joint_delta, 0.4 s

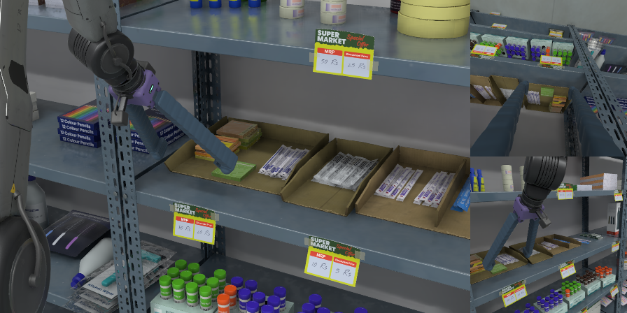R joints 24 24 131 42 -19 -26, 679 -390 1043, 47 -46 -75, 69 72 0, 150. Torso joints 204. Camera -687 -117 1655, 88 -24 -41, -27 -96 -2

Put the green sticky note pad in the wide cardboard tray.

R500493503514508488500
